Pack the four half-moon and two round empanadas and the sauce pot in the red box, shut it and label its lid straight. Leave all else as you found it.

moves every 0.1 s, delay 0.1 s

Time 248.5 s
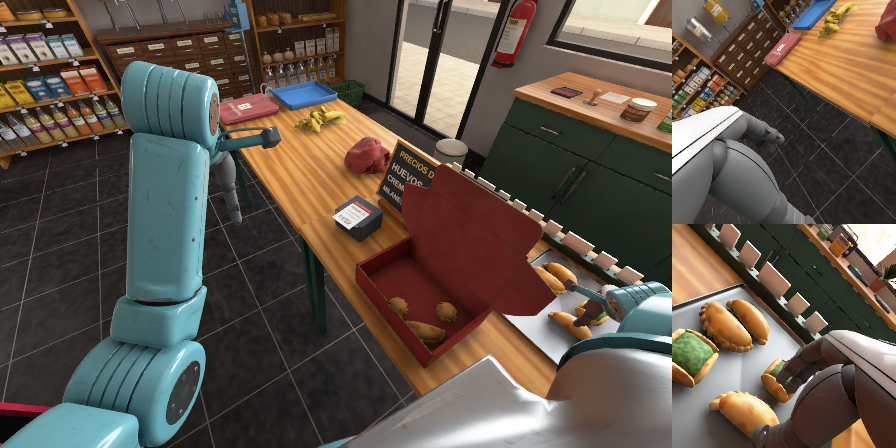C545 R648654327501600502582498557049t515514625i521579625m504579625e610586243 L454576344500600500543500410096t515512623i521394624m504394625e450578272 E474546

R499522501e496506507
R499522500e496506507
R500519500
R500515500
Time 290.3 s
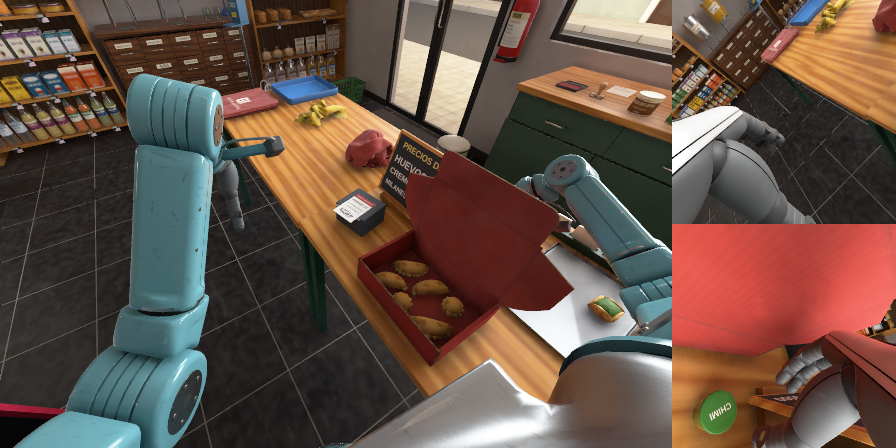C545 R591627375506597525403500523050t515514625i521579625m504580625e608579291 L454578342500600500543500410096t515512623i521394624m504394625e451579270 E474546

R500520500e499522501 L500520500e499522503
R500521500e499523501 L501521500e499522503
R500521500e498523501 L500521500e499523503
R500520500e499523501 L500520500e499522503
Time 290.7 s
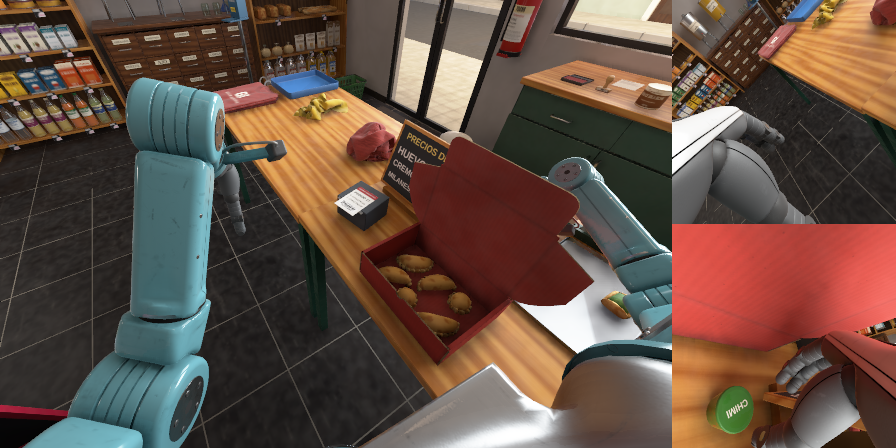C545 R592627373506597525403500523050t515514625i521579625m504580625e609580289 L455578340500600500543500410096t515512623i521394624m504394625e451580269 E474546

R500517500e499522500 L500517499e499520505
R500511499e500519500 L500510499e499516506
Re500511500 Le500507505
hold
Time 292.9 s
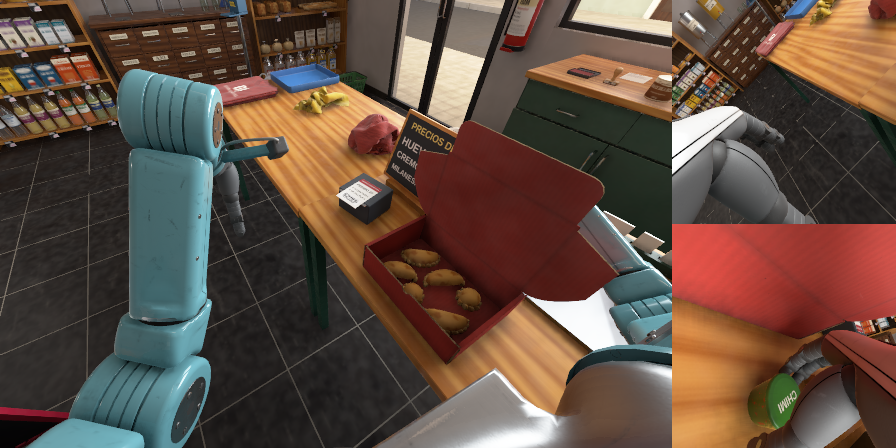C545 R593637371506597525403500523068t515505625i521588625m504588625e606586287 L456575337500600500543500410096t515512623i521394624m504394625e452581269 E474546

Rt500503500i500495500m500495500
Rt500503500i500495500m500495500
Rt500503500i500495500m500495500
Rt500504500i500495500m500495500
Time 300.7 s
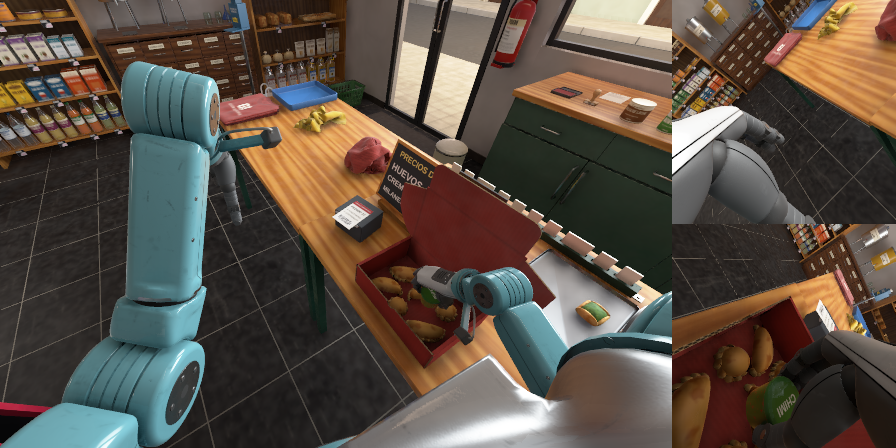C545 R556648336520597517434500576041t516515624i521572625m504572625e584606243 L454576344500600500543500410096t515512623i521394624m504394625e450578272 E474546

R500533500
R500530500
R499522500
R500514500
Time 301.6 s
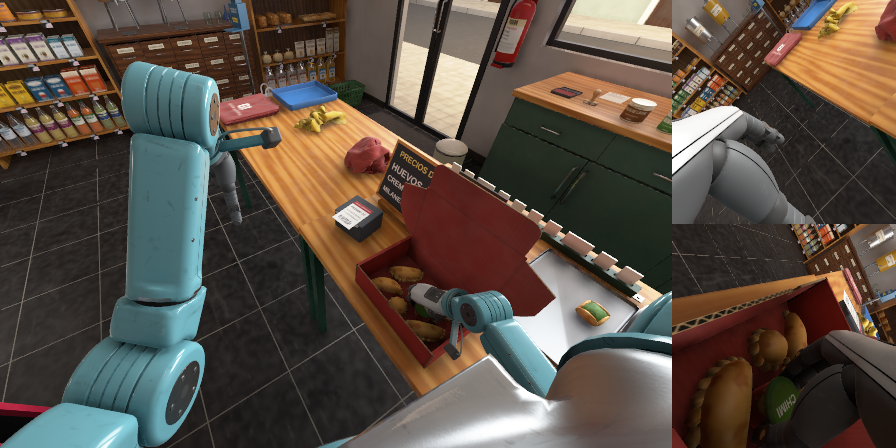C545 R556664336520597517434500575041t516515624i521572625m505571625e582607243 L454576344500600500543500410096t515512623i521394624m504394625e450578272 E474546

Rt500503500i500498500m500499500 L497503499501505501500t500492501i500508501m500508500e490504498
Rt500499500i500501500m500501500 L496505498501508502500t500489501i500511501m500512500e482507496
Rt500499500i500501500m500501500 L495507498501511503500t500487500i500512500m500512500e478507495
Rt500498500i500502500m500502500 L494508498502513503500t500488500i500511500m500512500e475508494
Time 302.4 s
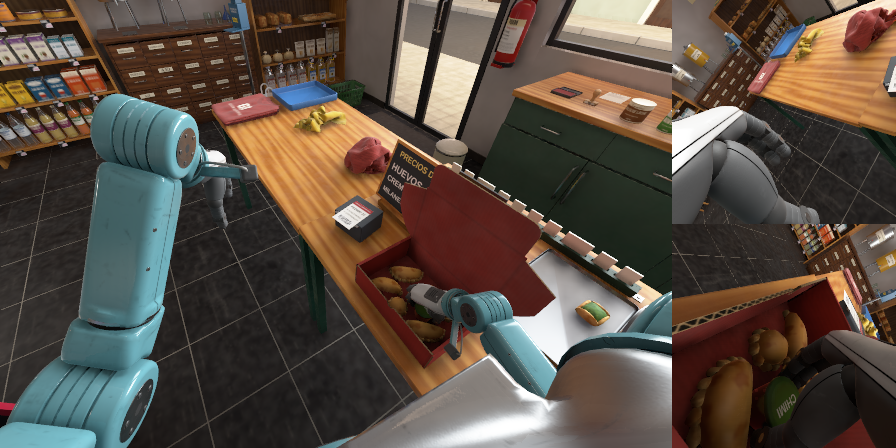C545 R556664336520597517434500575050t516511625i521577626m505576625e582607243 L450581342493600505517506402057t515489624i521417626m504417625e435583268 E474546

R499483500 L492509496502514503500t501487498i500508499m500504499e471504489
R497472500500497500500 L492508496502514503500t500499500i500503500m500503500e471502489
R493464499500494500500 L493508496503515502500t500495499i500506499e471501487
R487462499500489501500 L493508495502515502500t501484497i500512498m500508499e471499486
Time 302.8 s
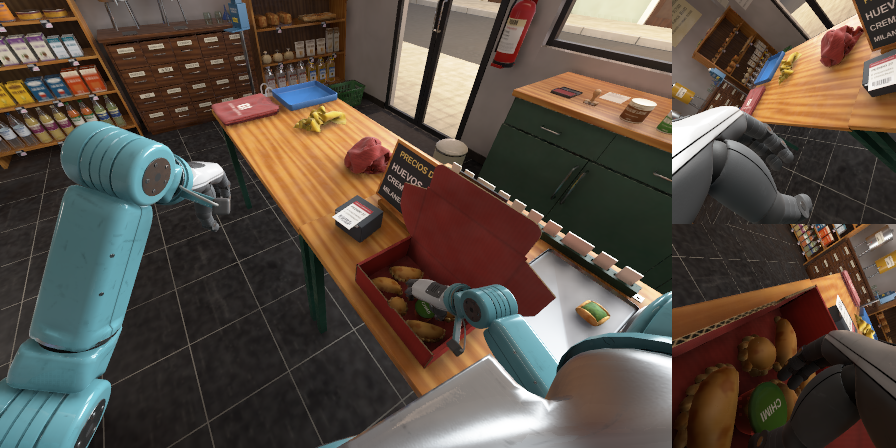C545 R556657336519597518432500574061t516508625i521584626m504585625e583606243 L446584341490599511495510401038t516478624i521426625m504424625e422585264 E474546

R481463498501485501500e515495514 L492507494502515503500t499502500i500499500m500501500e471497486
R476468499501482500500 L492507493502515503500t499507501e472496486
R473474500501481500500 L492507491501515503500e478498486
R470476502501481501500 L492506490501515503500e483500487
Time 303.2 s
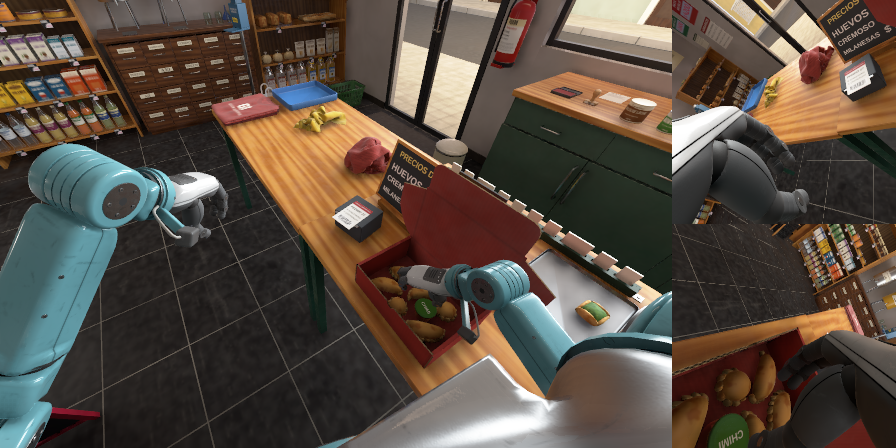C545 R548642335515596522419499558061t516508625i521584626m504585625e590604248 L443588339489598516472513405034t515476624i521428625m504427625e410584258 E474546

R466475504501481501500 L492506489501514504500
R462474506501481501500 L491506487500514504500
R459472507501481500500 L490506486500514505500
R457471507501481500500 L489506485500515505500
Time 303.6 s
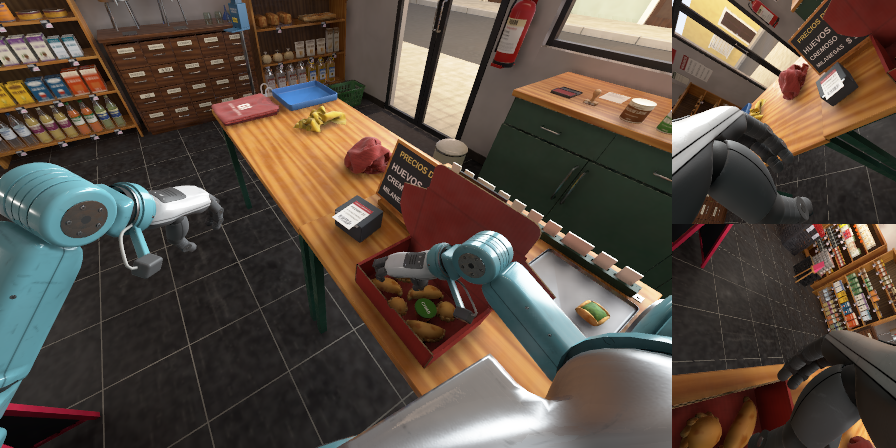C545 R533631337507596527406498533061t516508625i521584626m504585625e592604263 L439590334487597520452511413040t515481624i521426625m504426625e403584252 E474546

R455471507502481501500e480500548 L488508483500515504500
R455471505502481501500e475500545 L487510482501514504500
R455471504502481501500e472497544 L486511481501514504500
R456472504502481501500e469494543 L484512479501515504500
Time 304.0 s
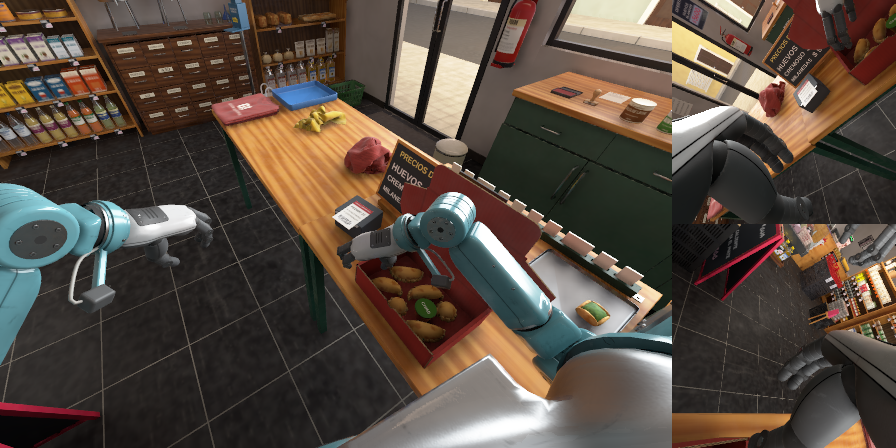C545 R514618340499595531400497505061t516508625i521585626m504585625e585604283 L434593327485596524433508426040t515481624i521426625m504426625e396585244 E474546

R456472504501482501500e466491540 L484512478501515504500
R459473503501483501500e465489537 L485511479500513503500
R463475503501484501500e467488531 L487509481500511503500
R472481503501487501500 L490507485500508502500
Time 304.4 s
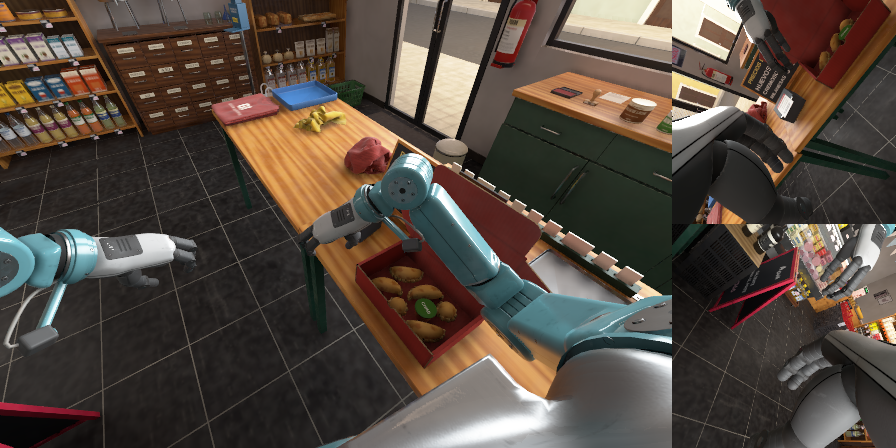C545 R495606342490594531403497478061t516508625i521585626m504585625e571600301 L428598318485595529419505442040t515481624i521426625m504426625e390585234 E474546

R481486502501491501500 L493504490500505502500
R491493501 L497503495500503501500
hold
L500500500
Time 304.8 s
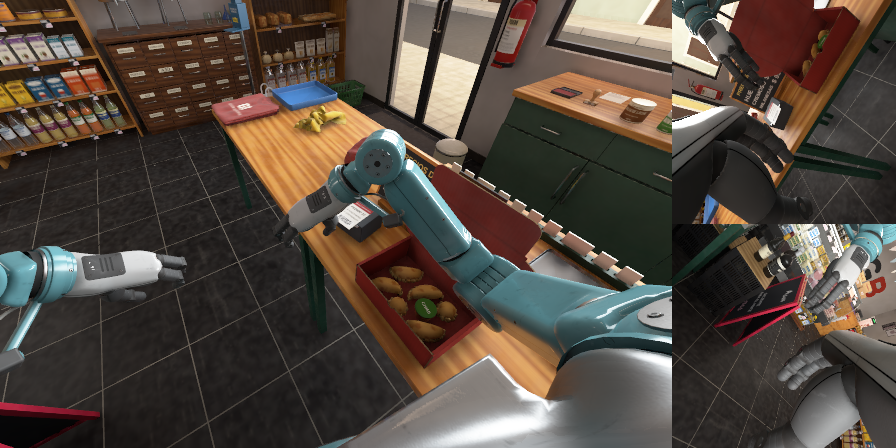C545 R486600342485594531407497464061t516508625i521585626m504585625e562596309 L425600313485594531414503450040t515481624i521426625m504426625e387584228 E474546

R500500500
hold
B501501496
B502503490
B504506483
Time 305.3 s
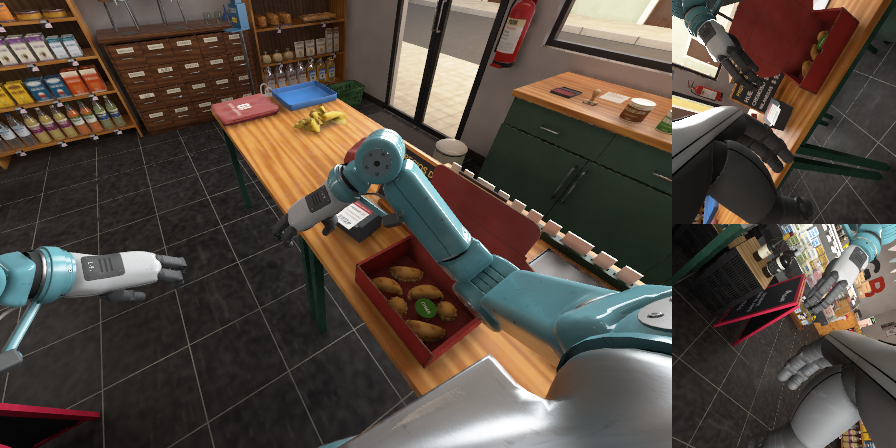C545 R486600342485594531407496465061t516508625i521585626m505585625e562596309 L425600313485594531414503450040t515481624i521426625m504426625e387584228 E474546

B505508476
B507510468
B509512462
B510514456
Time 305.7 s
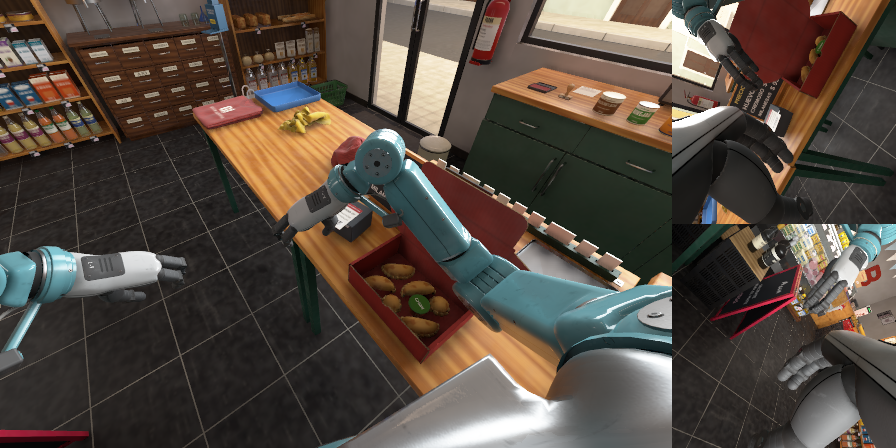C545 R486600342485594531406496465061t516508625i521585626m505585625e562596309 L425600313485594531414503450040t515481624i521426625m504426625e387584228 E474546

B511516450
B512518445
B514519440
B515520435
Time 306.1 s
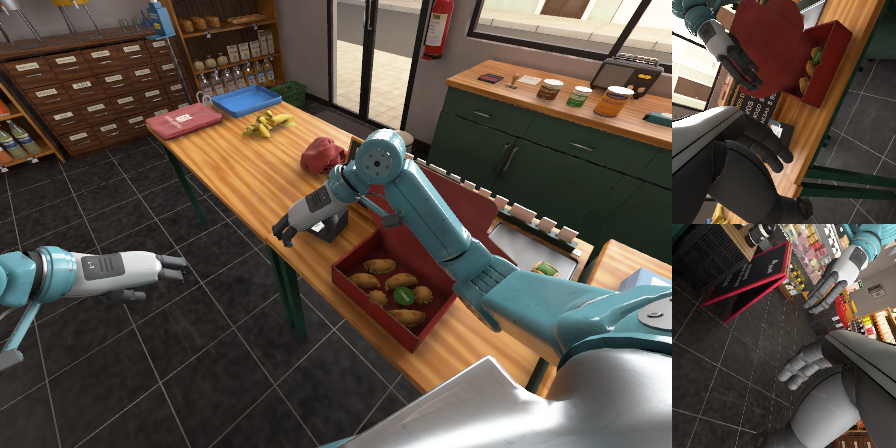C545 R486600342485594531406496465061t516508625i521585626m504585625e562596308 L425600313485594531414503450040t515481624i521426625m504426625e387584228 E474546

B516522431
B517523428
B517523425
B518524423
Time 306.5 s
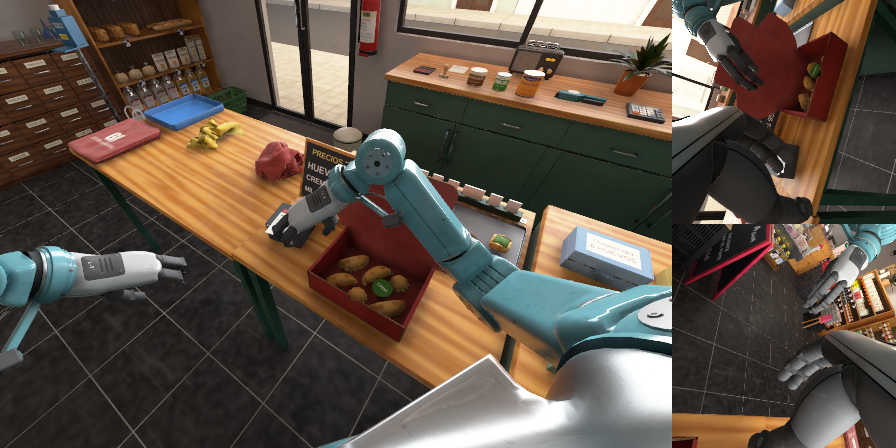C545 R486600342485594531406496465061t516508625i521585626m504585625e562596309 L425600313485594531414503450040t515481624i521426625m504426625e387584229 E474546

B519525421
B519525419
B519525419
B519525419
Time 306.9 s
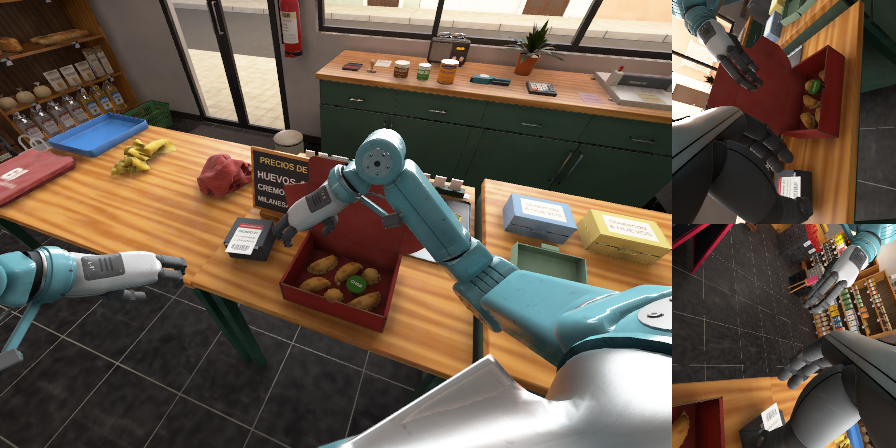C545 R486600342485594531406496465061t516508625i521585626m504585625e562596308 L425601313485594531414503450040t515481624i521426625m504426625e388584228 E474546

B518525420
B518524422
B518524424
B517523426
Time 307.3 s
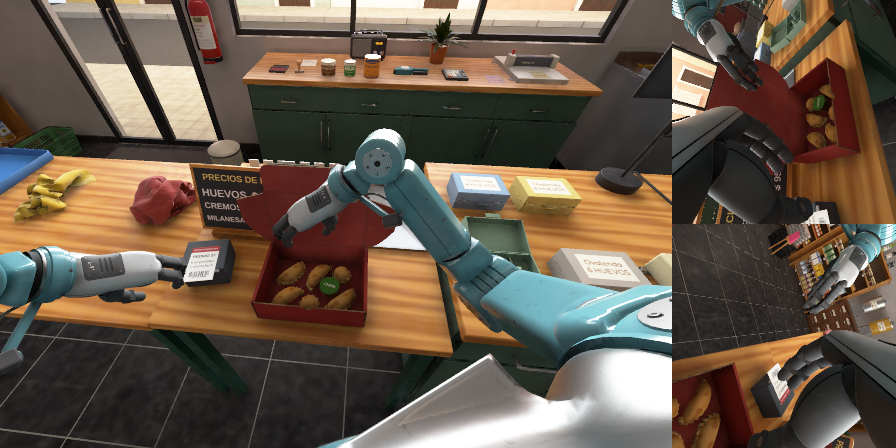C545 R486600342485594531406496465061t516508625i521585626m504585625e562596308 L425600313485594531414503450040t515481624i521426625m504426625e387584229 E474546

B516522429
B516521433
B515520437
B513518442
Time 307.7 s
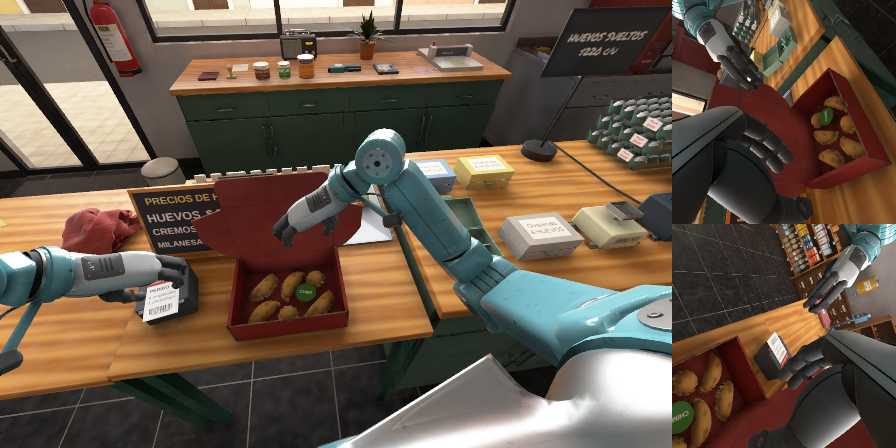C545 R486600342485594531406496465061t516508625i521585626m504585625e562596309 L425600313485594531414503450040t515481624i521426625m504426625e387584229 E474546

B511517448
B510515454
B509513459
B508511465
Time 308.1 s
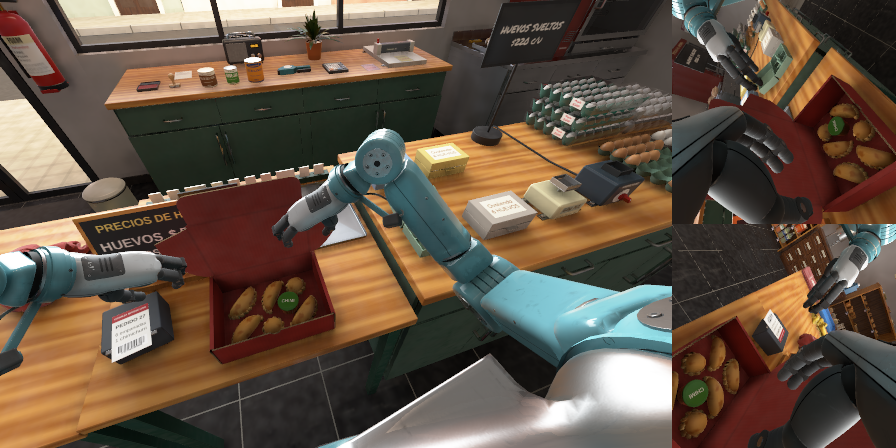C545 R486600342485594531406496465061t516508625i521585626m504585625e562596308 L425600313485594531414503450040t515481624i521426625m504426625e387584229 E474546

B506509472
B505507479
B503504486
B501502494
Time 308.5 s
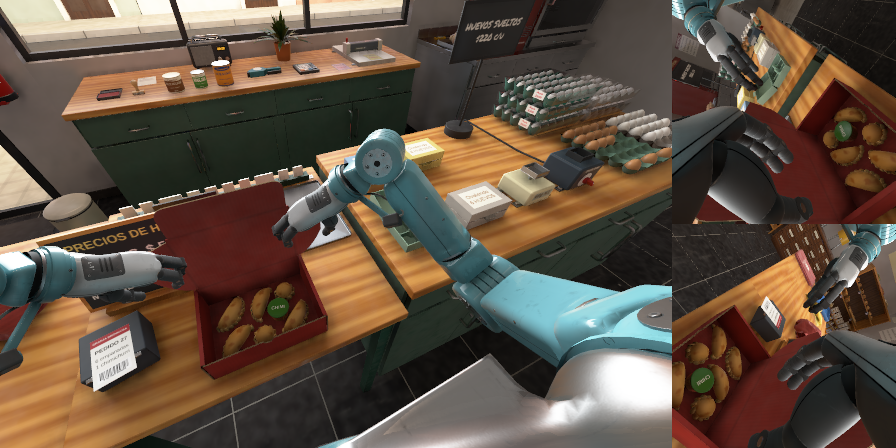C545 R486600342485594531406496465061t516508625i521585626m504585625e562596308 L425600313485594531414503450040t515481624i521426625m504426625e387584228 E474546

hold
hold
hold
hold
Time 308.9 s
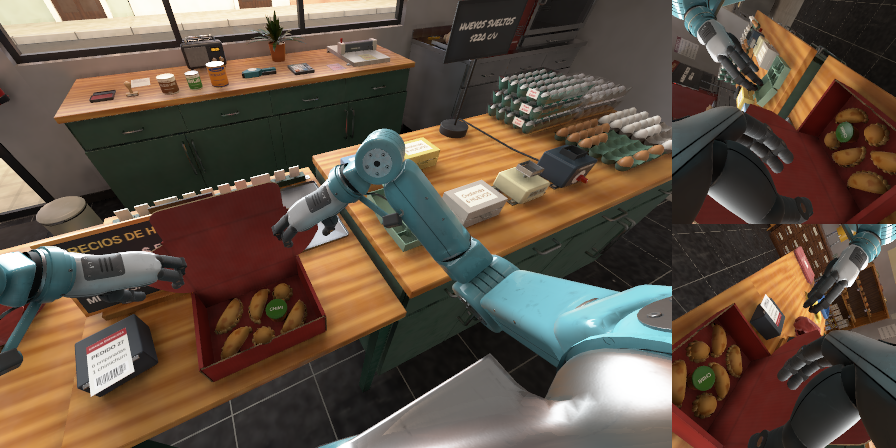C545 R486600342485594531406496465061t516508625i521585626m505585625e562596309 L425600313485594531414503450040t515481624i521426625m504426625e387584228 E474546

R500500503501496499500t500504500i500498500m500497500 L498500502499504501500
R500500506502492498500t500510500i500492500m500491500 L495500504499508502500
R500501509503489496500t499506500i500490500m500493500 L492500507499512504500
R500502511503486495500t499504500i500495500m500495500 L490501508498515505500
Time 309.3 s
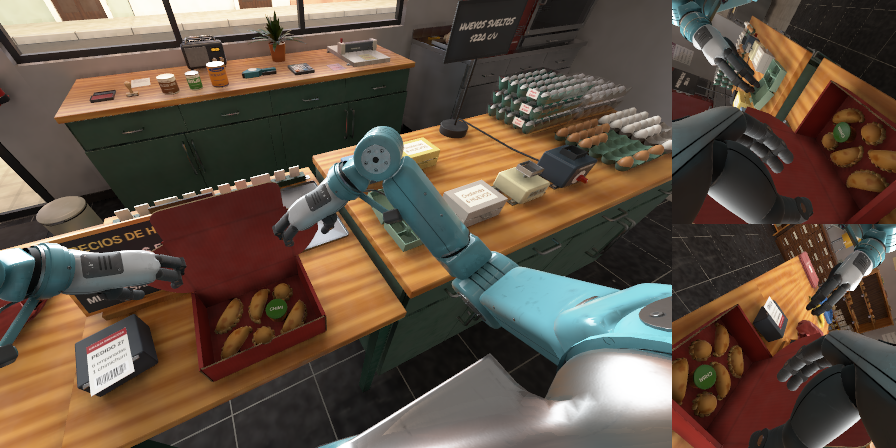C545 R486600344484594531409498459054t516512625i521582626m505581626e562595310 L424600314486594531411501455040t515481624i521426625m504426625e387583230 E474546

R500503513504484495500t500504500i500497500m500496500 L488501509498516505500
R499503514504484495500 L487501510498517505500
R499503513504484495500t500501500i500497500m500499500 L486500510498517506500
R499503513504483495500t500504499i500495499m500498499 L486500510497517506500
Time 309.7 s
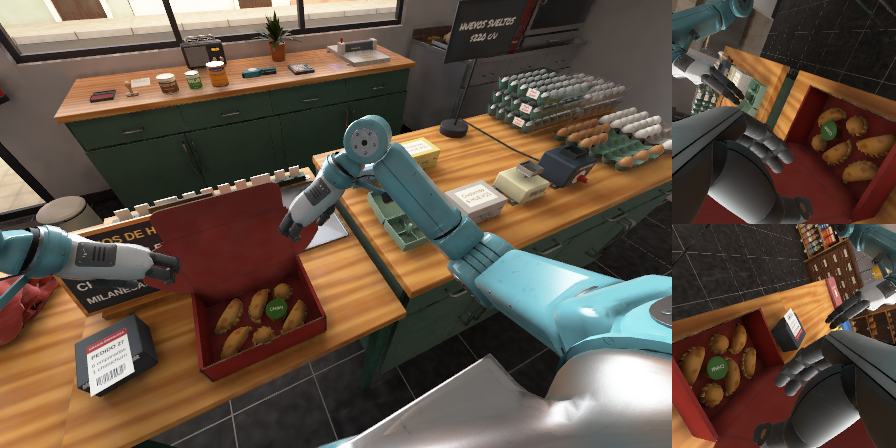C545 R486601349484593533420508440042t515518625i521575626m505575626e559589316 L419601318486594532403493477040t515481624i521426625m504426625e387579237 E474546

R501502513504483495500t500501500i500500499m499500500 L486500510497517506500
R501501513504484495500i500502500 L486501509497517506500
R501501515503484494500 L488501508498518505500
R500501518503484494500 L488502509498518505500
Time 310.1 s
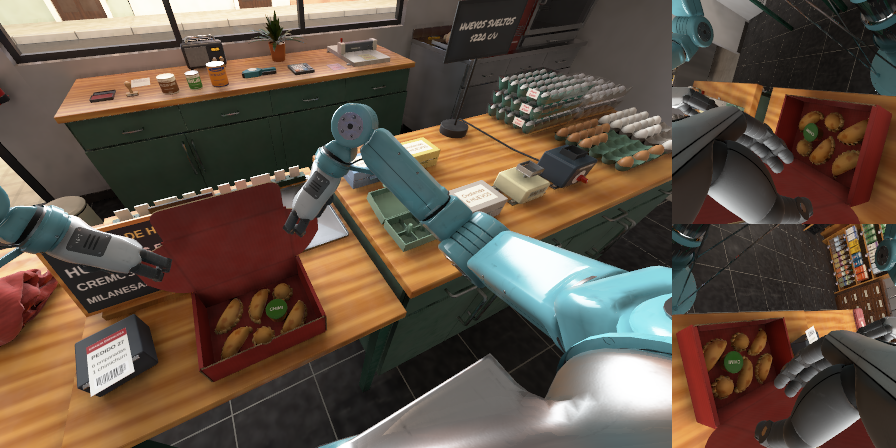C545 R486602355483592534438517423039t515519624i521574625m504574625e556583321 L413601322486594531401485503040t515481624i521426625m504426625e388573245 E474546

R499502521503484494500e488475515 L487503511498517506500
R499504523503484493500e485473514 L486503513498517507500
R499504524503485493500 L485504516499516507500
R498505522503486494500 L484506517500514507500
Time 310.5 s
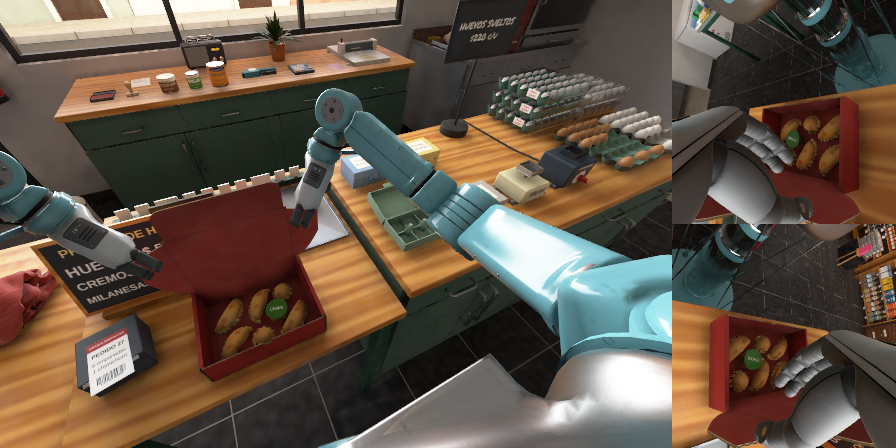C545 R486603364483593534461525412040t515519625i521575625m504575625e550573327 L407602327487594532407477529040t515481624i521426625m504426625e392566254 E474546

R499507518503489495500 L487509514500511506500
R499507512502492497500 L491509511500507505500
R500505506 L495506506500504503500
hold
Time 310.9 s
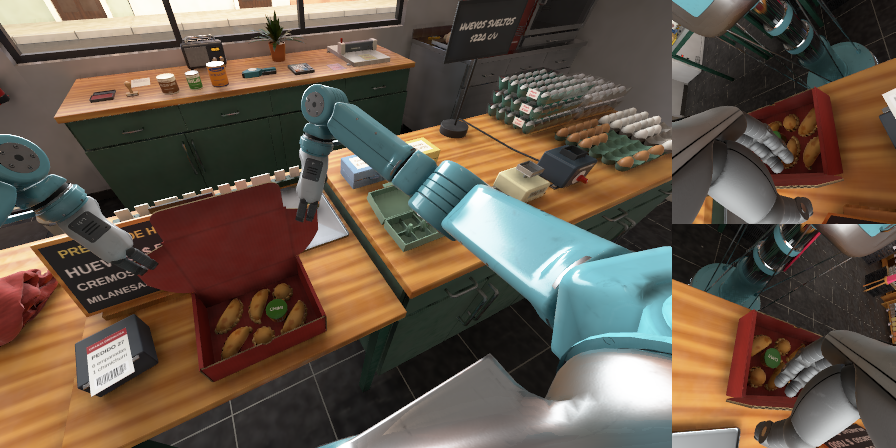C545 R485606371484593534478530407040t515519625i521575625m504575625e541566329 L402606333485593533416470545040t515481624i521426625m504426625e397561262 E474546

R500500500
hold
R500501500t500503500i500497500m500497500 L500501500t500497500i500502500m500503500
R500509500t500506500i500495500m500495500 L500509501t500495500i500504500m500505500
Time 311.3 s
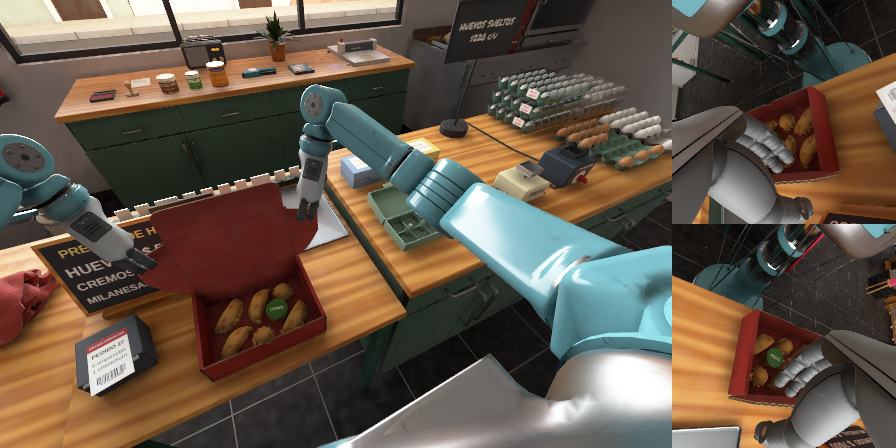C545 R485606372484593534479531407040t515519625i521575625m504574625e541566329 L401606333484593534417469546040t515481624i521426625m504426625e397560263 E474546

R500517501i500495500m500495500 L500517502i500504500
R500518501t500505500i500495500m500495500 L500518502t500496500i500504500m500505500
R500514501t500504500i500495500m500495500 L500514501t500496500i500504500m500505500
R500509500t500505500i500495500m500495500 L500509500i500504500m500505500
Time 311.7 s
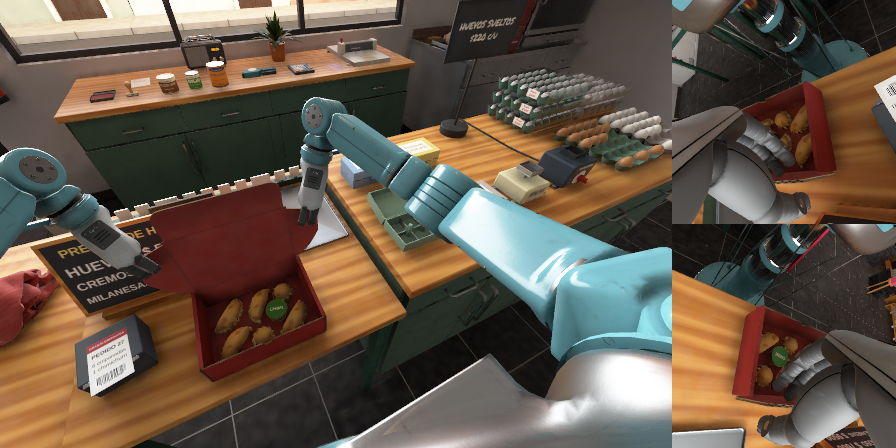C545 R485612372484593534479530407027t515525625i521568625m504568625e541567329 L401612334484593534417469546029t515475624i521431625m504432625e399562263 E474546

R500504500500501500500t500505500i500495500m500494500 L500505500501499499500t500497500i500504500m500505500
R500502499500502500500t500505500i500494500m500494500 L500501499501498499500t500496500i500504500m500505500
R500501498499504501500t500505500i500494500m500494500 L500500498501496499500i500504500m500505500
R501500497499506502500t499500500i500494500m500499500 L501500497501494498500t500496500i500504500m500505500
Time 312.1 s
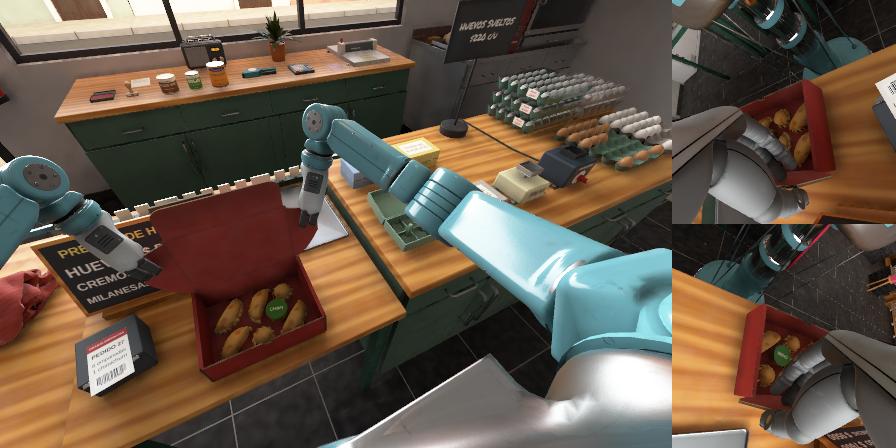C545 R485614372485593534477530408016t515530625i521561626m504562626e541569328 L401614334485593534415470544019t515471624i521436625m504438625e399564263 E474546

R502500496499508503500t500500499i500494499 L502501496501493497500t500501500i500504500m500501500
R502500494498511504500i500494500 L503501495502489496500i500504500
R502500492498514506500i500495500 L505501493502485495500i500504500m500500499
R502500489498517507500t501501500i500495500 L507500492503483493500i500504500
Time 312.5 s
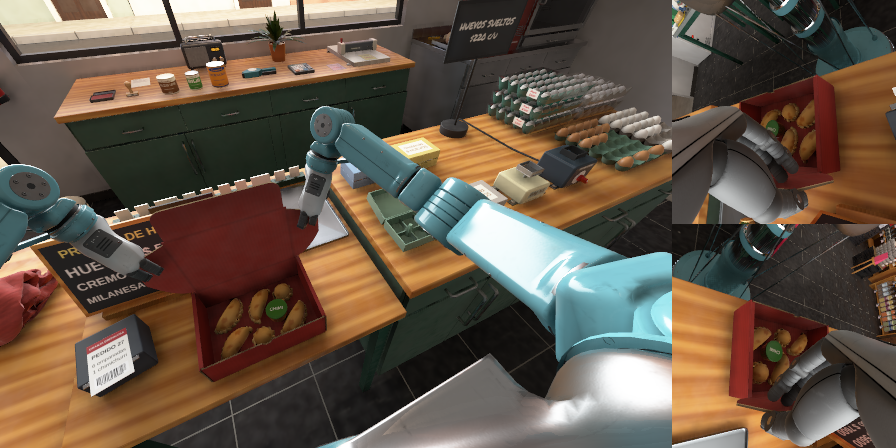C545 R486614370485593534463527411014t514529624i521554626m504562626e545572327 L402614332484593534409473531018t514473624i521441625m504439626e396567258 E474546

R501500488497518507500t502508498i500497498m500496498 L508500492503483493500i500505500
R500500488496518507500t503515496i499494496m501493497 L509500492503482493500i500505500
R499500488497517507500t503521494i499492496m501491497 L510500493503482493500i500505500
R497500487498517507500t503518494i500495497 L512501493504483494500t501493499i500501499
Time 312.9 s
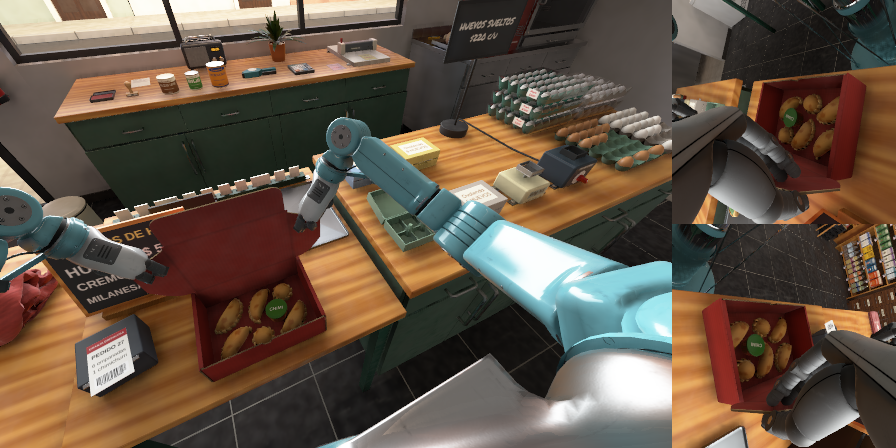C545 R486615365485593534439518423008t514531624i520548623m505562626e554580323 L406614328484593534402482505018t514475625i521446625m504439625e392574249 E474546

R496500486499517507500t503516495i500496498m500490496 L513501493505483494500t502486497i500504497m500503499
R495500485500516507500i500495498m500489495 L515501494505484495500t503479495i499508496m500505498
R494500484501515508500 L516502494506486496500t503480495i499508497m500506498
R493502485502514508500i499494498m499492497 L517502495507487496500t502486496m500506498e498513478
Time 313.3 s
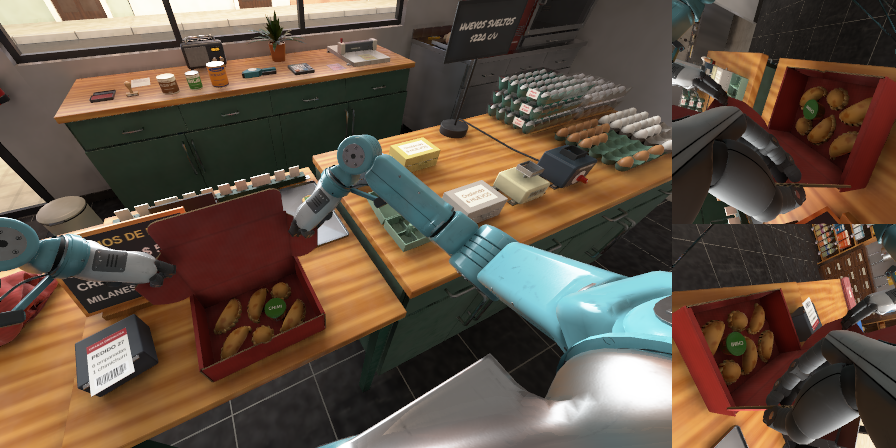C545 R485615359484592537421510440003t515534623i521547623m505558625e561588317 L411615326483592536403490480004t515466623i520453622m504441624e390581239 E474546

R493502485502513508500 L517503496508487496500t501487496i500507498m500506498
R492503486502513509500t502516495i499493497m500497499 L517504497508487496500i500508497
R491504487502514509500 L517504498508487496500t501486496i499509497m500502500
R490505486503513510500i500491496 L517505498510487496500t502485495m500502500
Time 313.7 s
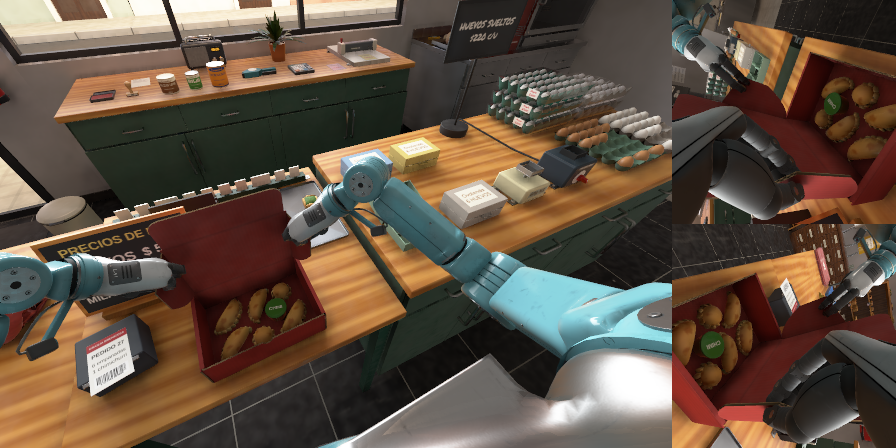C545 R481615353480588543409501458001t515535623i520547623m504555624e566595309 L418615324480588543408499460000t514465623i521453623m504447623e390586230 E474546

R491506487505511510500 L516507497511488497500i499509496m500502500
R495508488508508509500t501514495m500497499 L513509495511492499500i500510495
R498509489510505508500 L511510494512495502500
R501511488513503508500 L509512491515498505500
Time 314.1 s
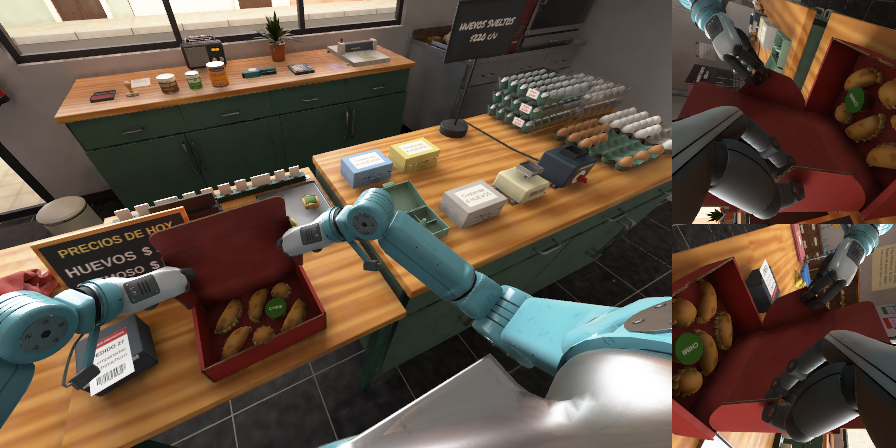C545 R479617348476581554405490471000t517535623i523547624m505553623e569602298 L423617323476581553416510447000t515465624i522453624m504449623e394593221 E474546

R503514487516501508500 L509515488517499507500t501484495i497509496
R504515486517500508500 L508517487517500508500
R504516487518500508500 L508518488517500508500
R504517488518500508500 L506519489518500508500t502485495i500511495
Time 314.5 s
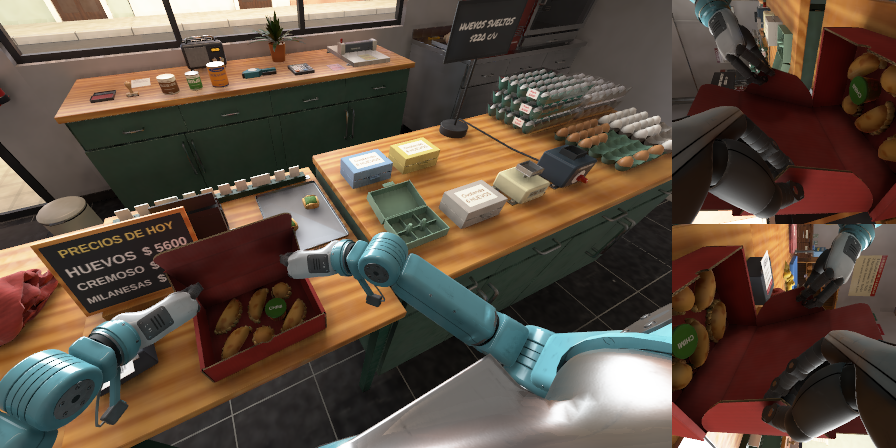C545 R480621343468563570406485471000t517535624i523547624m504552623e576607284 L426621319468563571416515449000t514465624i519452624m504449623e399599208 E474546

R505518488518500507500 L505520490518500509500
R505519490519500507500 L505520490517500509500
R504519491519499507500 L504521491517500509500
R504519491518499507500 L504521493517500510500
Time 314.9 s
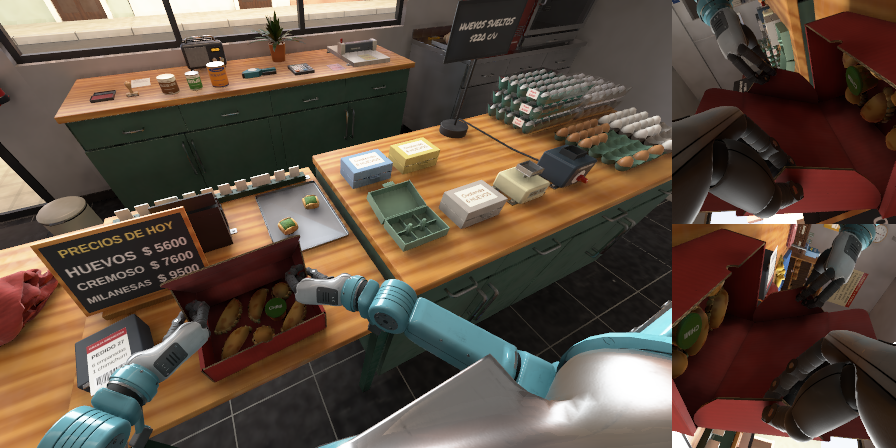C545 R482627338462538584408482467000t517535624i523547624m504552623e583608271 L429626314462538584414519453000t514465624i521453624m504449623e407604195 E474546

R503519492518500506500 L503522493516500510500
R503519493519500506500 L502522493516500511500
R503518494519500506500 L502522494516500511500t503486495i498512494
R503518496518500505500 L501521495515500511500
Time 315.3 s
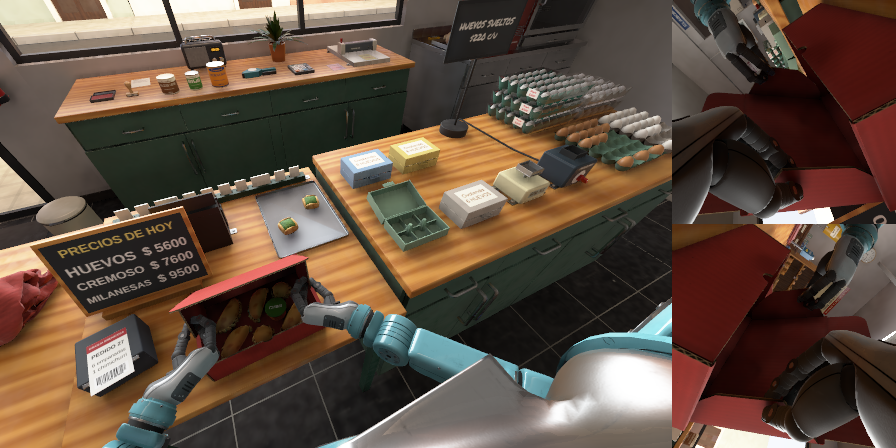C545 R483633335459511591409482461000t517535624i523547624m504552623e585607267 L430632311459511591411518458000t513465624i521453624m504449623e416607190 E474546

R503516497517500503500t499515495i496490495 L501520496513500511500
R501509498511500502500 L501514498508500508500
Lt503484495i495509496
hold
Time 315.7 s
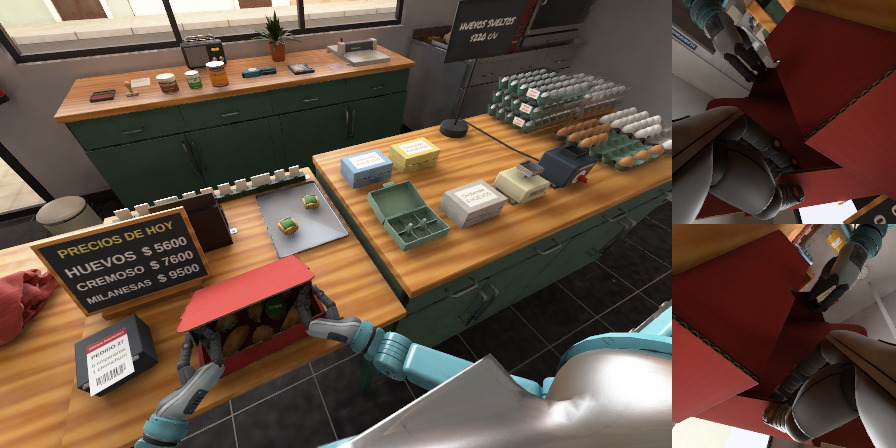C545 R485638333459491591410486458000t515535624i518547623m505551623e581609267 L430636309459491591409515461000t513466624i524455623m504449623e422609191 E474546

hold
R500499500 Lt506485495i500511494
Rt501518494i502488494m500499500 Lt505488497i501509496
R500500500501500498500t502523491i502484491m500497498 L501504499t502496499i501503499
R500500500501499497500t502524491i501483491 L502504498t500501500i500499500m500499500
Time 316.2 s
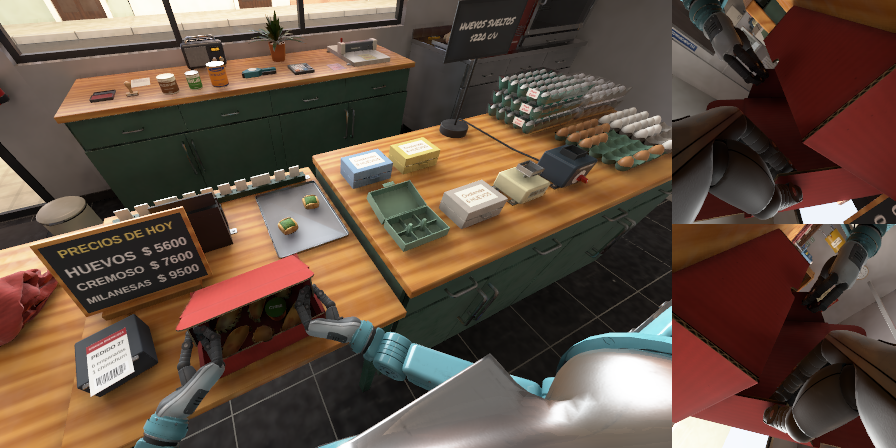C545 R485638333459491591410486458000t515535624i518547623m505551623e581609267 L430637309459491591409515461000t512466624i519454624m504449623e422610192 E474546

R500500500501499497500t501525490i499482490m500496498 L502504497t500501500i499499500m500498500
R500500500502500497500m500497499 L503504495t500501499i499498500m500497500
R500501500502500497500i499481490 L504502488500500500500t501501499i499497500m500497500e499497491
R499501500502499497500 L506500480500501499500t501504500i499492501m500494501
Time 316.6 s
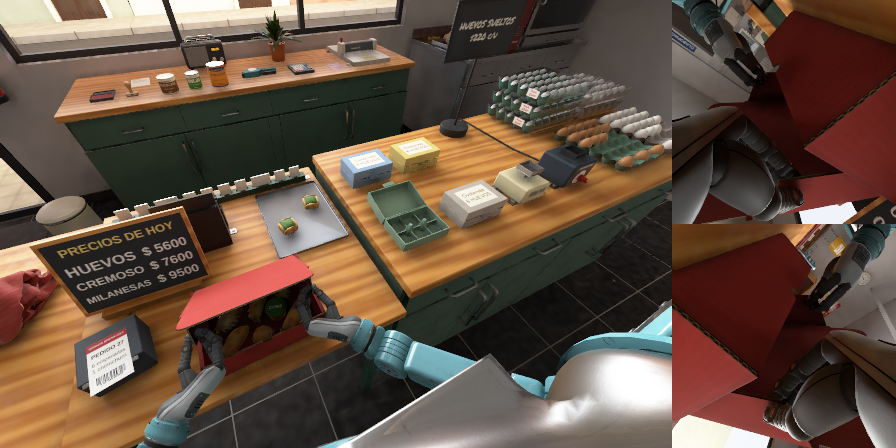C545 R485637334458491590410490458000t515536624i521547624m504550622e582609267 L431638307459491591409514460004t511469624i519453624m504447623e423609190 E474546

R499501500502499497500 L503498472499501497500t502510501i500484502m500488502
R500501500502500497500 L497493470499502495500t503514501i501482501m500484502
R500501499501500497500 L487485476498503492500t502516500i502481500m500481501
R500501499501499497500 L478478486497503489500t502517500i502477500m500480501
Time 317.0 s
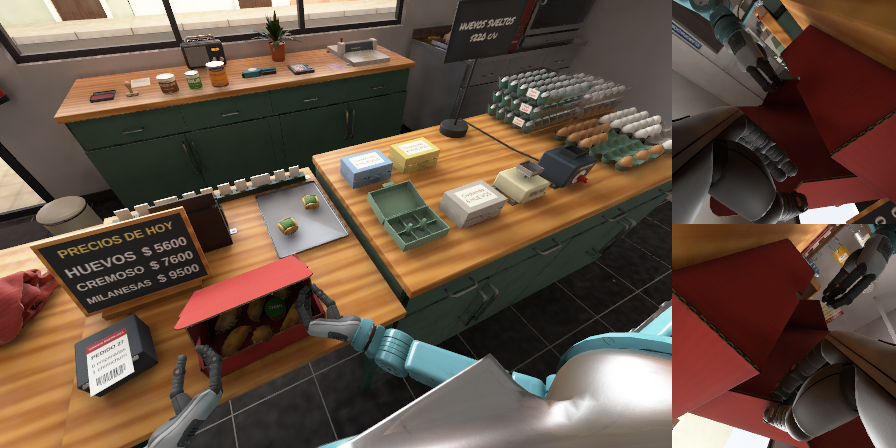C545 R484638334457490590410495457000t515535624i520547624m504549622e582608268 L432637297460494592409518462026t513478624i518438625m504435625e420606181 E474546

R500501500502499497500 L472470497495503487500t501517500i502478500m500481500
R499500500502500497500 L470464505494503485500t501511500i501485500
R499500500 L473463511492502484500t500504500
L478465514491501484500
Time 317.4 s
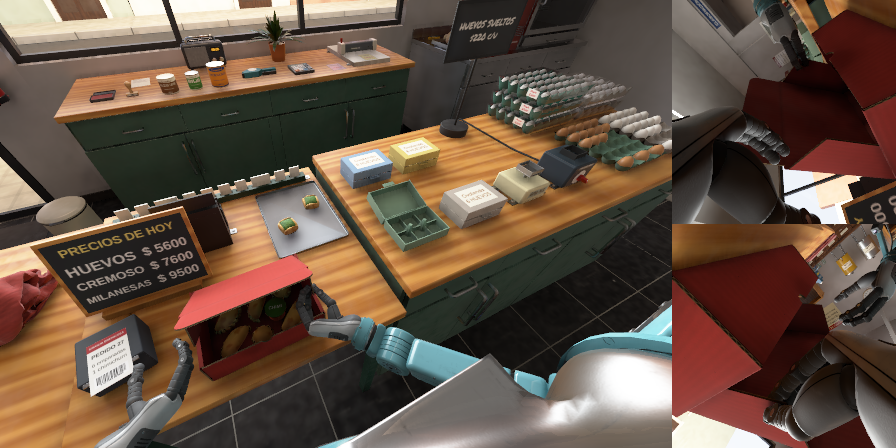C545 R485638334456490589410499456000t515535624i520547624m504549622e583608268 L421625294465508593412532464070t515497624i521412626m504412625e407597176 E474546

L485468516490500485500t500499500
Ri499480489m500499500 L490470517489500485500
L495473518488500486500
L499477519488500486500
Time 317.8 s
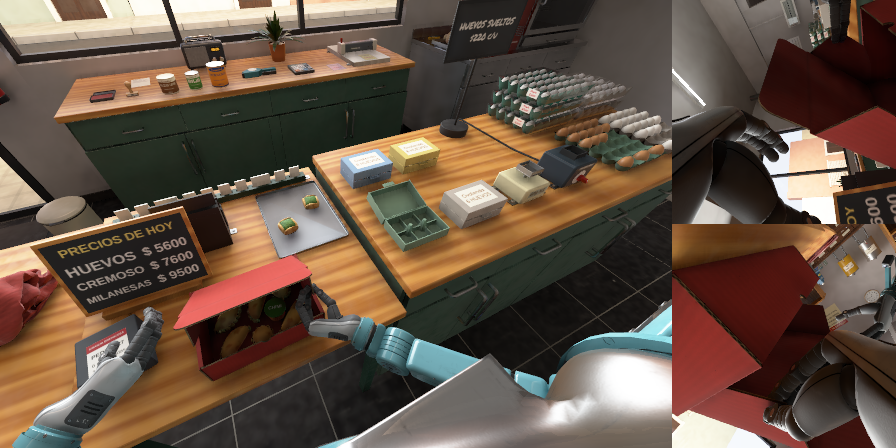C545 R485638334456490589410500456000t515535624i520547624m504549622e583608268 L414612301470530590421546459072t515497624i521410625m504410625e396590179 E474546

L504480520488499487500
L508482520487499487500
L511483520487499487500
L514485519486498488500e508517532
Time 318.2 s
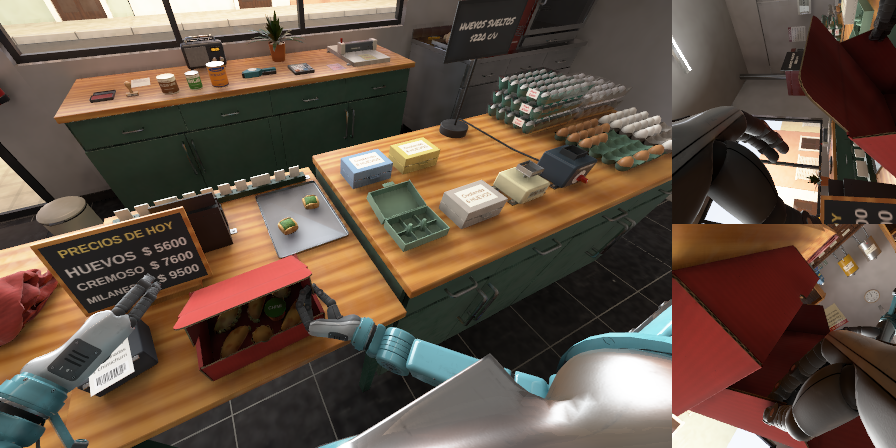C545 R485638334456490589410500456000t515535624i520547624m504549623e583608268 L416603309477552582431552449072t515497624i521410625m504410625e393591188 E474546

L518487519486498489500e515521537
L521488519486497489500e517520542
L525490519485496489500
Rt500525490i498480488 L528491518485495489500
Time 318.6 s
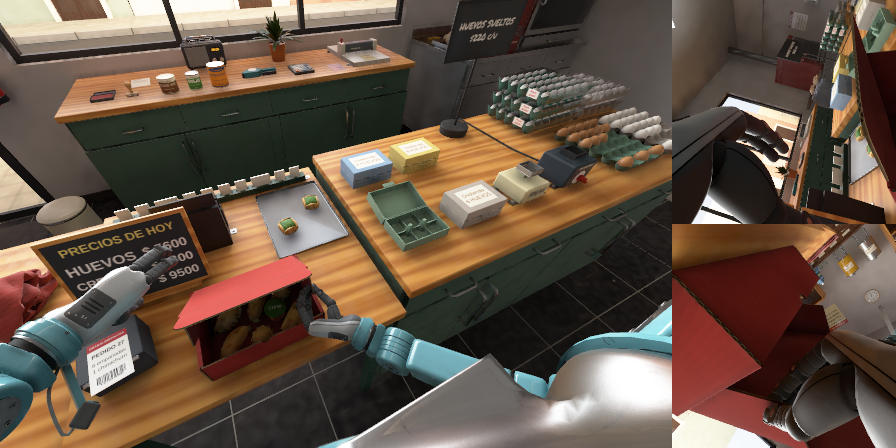C545 R485638334456490589410500456000t515535624i520547624m504549623e583608268 L424598317486571569442551436072t515497624i521410625m504410625e398599204 E474546

L532492517486493490500
Ri498480488 L535493516487492490500
L539494515487491490500
L542495514487490491500e532500545
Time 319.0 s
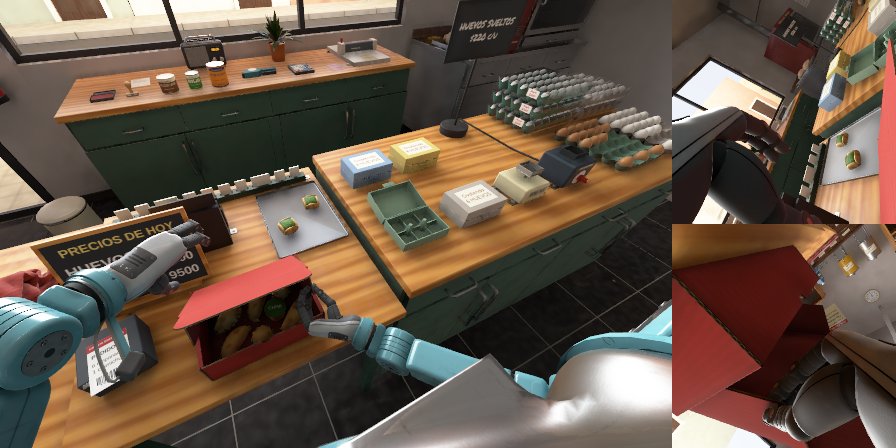C545 R485638334456490590410500456000t515535624i521546624m504549622e583608268 L438595324492585551457544421072t515497624i521410625m504410625e409604225 E474546

L544497512488488492500e522492542
L545500511489488492500e514486539
L546504510490487491500e512484536
L544507509491488492500e513485532
